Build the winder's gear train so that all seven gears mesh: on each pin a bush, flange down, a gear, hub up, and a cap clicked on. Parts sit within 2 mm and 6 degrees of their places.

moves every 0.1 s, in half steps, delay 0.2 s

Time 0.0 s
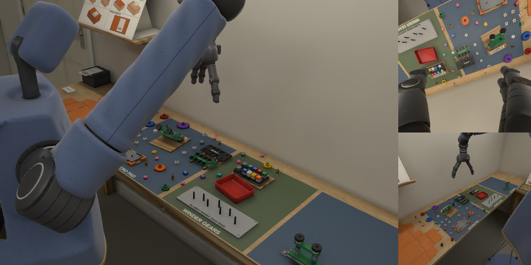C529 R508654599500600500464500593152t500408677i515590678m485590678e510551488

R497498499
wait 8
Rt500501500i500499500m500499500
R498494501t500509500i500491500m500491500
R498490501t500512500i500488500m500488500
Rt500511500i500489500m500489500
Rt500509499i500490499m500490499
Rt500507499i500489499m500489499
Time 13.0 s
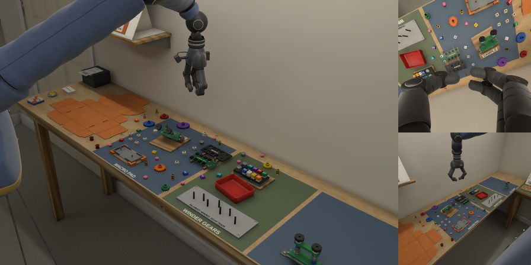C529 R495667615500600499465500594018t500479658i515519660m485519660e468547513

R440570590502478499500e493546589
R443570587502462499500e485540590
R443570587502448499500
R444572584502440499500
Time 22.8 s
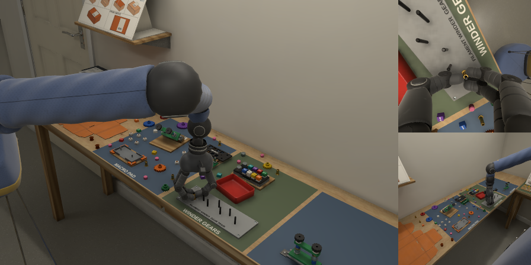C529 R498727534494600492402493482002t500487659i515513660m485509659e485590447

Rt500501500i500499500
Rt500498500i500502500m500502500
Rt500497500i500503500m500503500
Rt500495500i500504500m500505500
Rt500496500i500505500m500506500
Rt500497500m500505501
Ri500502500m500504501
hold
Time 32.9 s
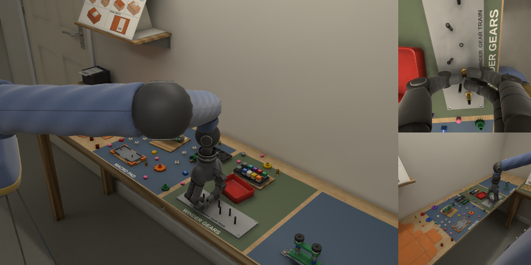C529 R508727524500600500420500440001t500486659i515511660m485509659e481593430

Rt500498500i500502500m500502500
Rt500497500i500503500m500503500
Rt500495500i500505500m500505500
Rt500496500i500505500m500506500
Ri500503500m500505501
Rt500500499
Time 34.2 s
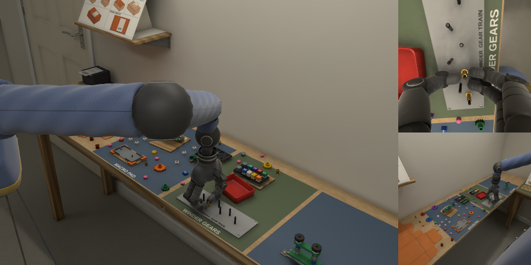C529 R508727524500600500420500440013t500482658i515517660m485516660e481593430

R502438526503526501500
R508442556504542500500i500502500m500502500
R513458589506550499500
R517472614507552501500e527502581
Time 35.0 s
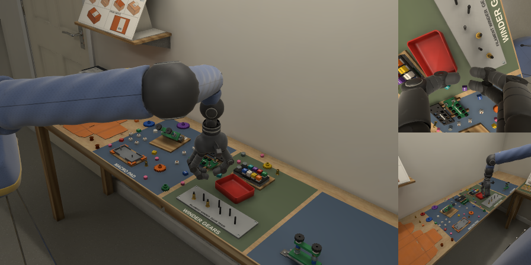C529 R513712552501600506401502486017t500480658i515519660m485519660e486589450

R519496623507544501500e518524594
R517498623508544503500e514526596
R518500625508544503500
R520504624508544503500
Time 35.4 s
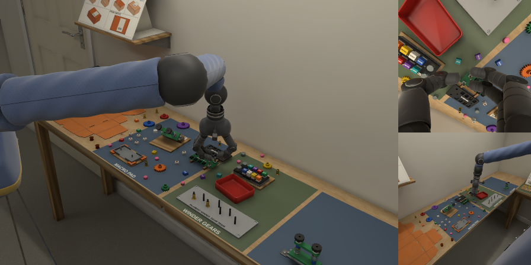C529 R517711581501599511403499523017t500480658i515519660m485519660e490593472

R520508624508546503500
R517512619508546503500
R515516615506548504500e495542601
R516522604507548505500e492546596
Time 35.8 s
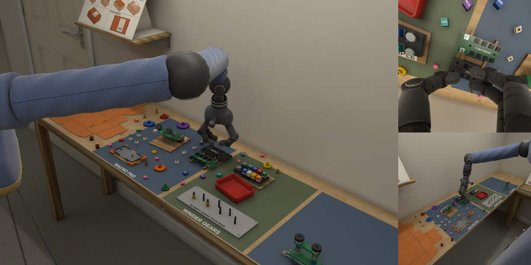C529 R521712604502599514414494550017t500480658i515519660m485519660e491600493

R513530585504548504500e490550583
R510536555504540503500e492548560
R503536528503526501500
R500528504503512501500
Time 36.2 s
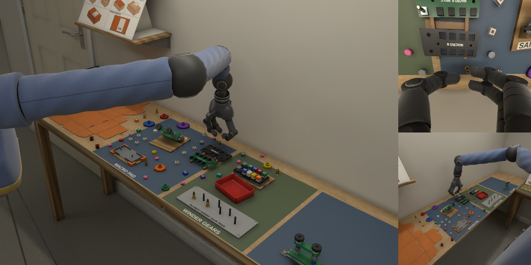C529 R524718625502599516436489576017t500480658i515519660m485519660e489609511

R499512498
hold
R498498501
R498498501499500498500
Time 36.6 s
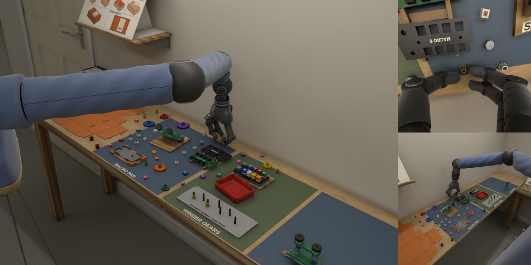C529 R525723627503598517443487581017t500480658i515519660m485519660e489612512

hold
hold
R497498499
hold
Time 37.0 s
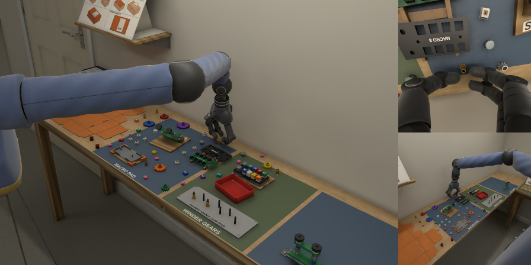C529 R525723627503598517443488581017t500480658i515519660m485519660e489612512

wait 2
R498508501t500502500i500499500m500499500
R498518501t500503499i500498499m500498499
R496522502t500505500i500495500m500495500
R496518502i500495500
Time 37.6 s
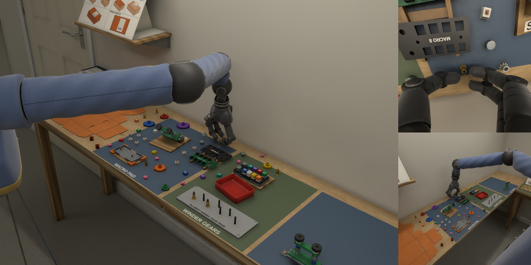C529 R525725627503599517443488581015t500481658i515518660m485518660e489613512

Rt500503501m500496501
R497500499t500503500i500495500m500495500
Rt500503500i500495500m500495500
Rt500504500i500495500m500495500
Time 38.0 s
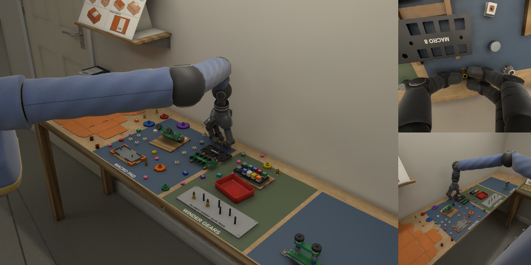C529 R525728627503598517443488581004t500486659i515513660m485512660e489615512

Rt500499500i500501500m500495500
Rt500501499i500498499m500500499
Rt500501498i500498498m500501499
R498496501t500503498i500496498m500500499
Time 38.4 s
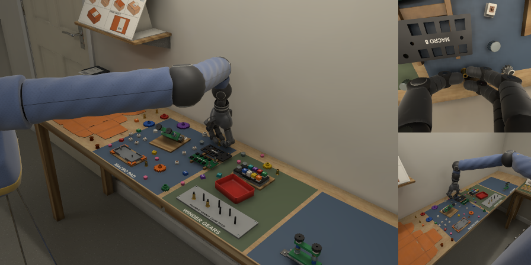C529 R525728627503598517443488581002t500486659i515512661m485508660e489615512

R498486501
R496478502
R496482502i500497499
hold
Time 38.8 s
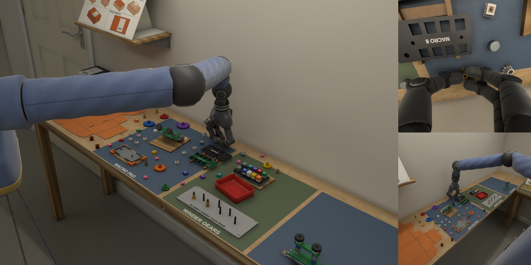C529 R525726627503598517443488581001t500487658i515511660m485508659e489614512

R498496501
hold
R497494499
R495482489496500496500
R493468477491500491500
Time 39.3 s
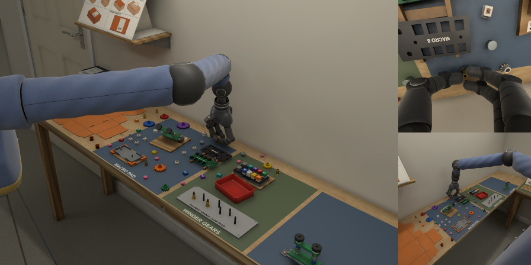C529 R525725627503598517443488581001t500487658i515511660m485508659e489613512

R488460453487502488500
R482464428485504487500e504460467
R479468405487518488500e503438452
R477472391491534491500e504442436
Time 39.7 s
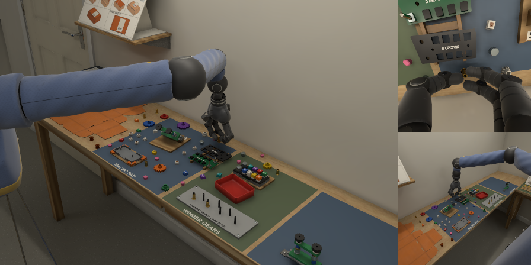C529 R523719617511599509443499582001t500487658i515511660m485508659e489606507

R477474382497552495500e503446420
R475480378504562498500e504464404
R474484377508568503500e504486391
R474488377511570504500e503508380
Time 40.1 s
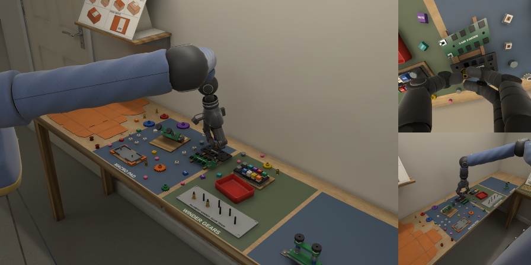C529 R518714589518598503480501598001t500487658i515511660m485508659e490594489

R476490376511572504500e498514376
R477492377511572504500e489494380
R477494377511570504500e482484388
R475496378510566502500e478494384
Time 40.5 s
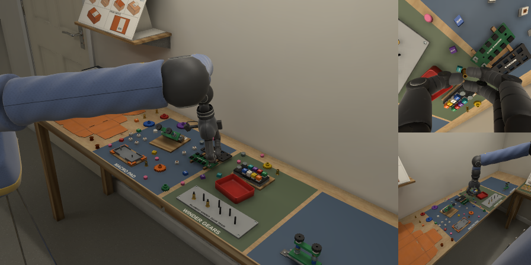C529 R514712566518598502525493597001t500487658i515511660m485508659e489593463

R476500380508550503500e475510383
R477502386505534502500e471514385
R479508401501518502500
R483514421
